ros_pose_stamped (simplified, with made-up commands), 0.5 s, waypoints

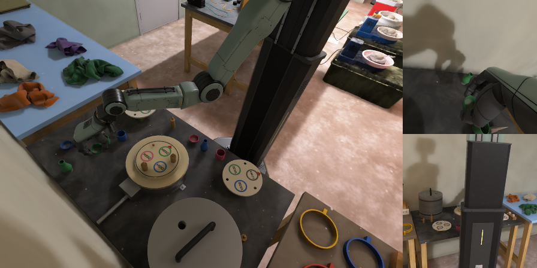R 737 -147 100, 1 0 -100, 91 -40 1, 35, tips 20 26 149, 31 76 150, 8 84 150, -13 51 70. Base. Camera 702 452 816, -41 -48 -78, -82 57 8
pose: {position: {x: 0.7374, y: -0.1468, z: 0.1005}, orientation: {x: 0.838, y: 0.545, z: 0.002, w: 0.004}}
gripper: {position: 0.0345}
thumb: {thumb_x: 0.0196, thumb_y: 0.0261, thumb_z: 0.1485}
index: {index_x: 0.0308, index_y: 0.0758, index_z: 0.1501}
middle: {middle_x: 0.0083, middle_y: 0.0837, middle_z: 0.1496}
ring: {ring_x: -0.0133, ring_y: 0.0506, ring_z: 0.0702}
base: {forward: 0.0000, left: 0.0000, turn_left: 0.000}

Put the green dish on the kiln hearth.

pose: {position: {x: 0.6472, y: -0.0840, z: 0.1305}, orientation: {x: 0.785, y: 0.619, z: 0.000, w: -0.001}}
gripper: {position: 0.0195}
thumb: {thumb_x: 0.0199, thumb_y: 0.0338, thumb_z: 0.1476}
index: {index_x: 0.0301, index_y: 0.0727, index_z: 0.1488}
middle: {middle_x: 0.0083, middle_y: 0.0797, middle_z: 0.1486}
ring: {ring_x: -0.0133, ring_y: 0.0513, ring_z: 0.0686}
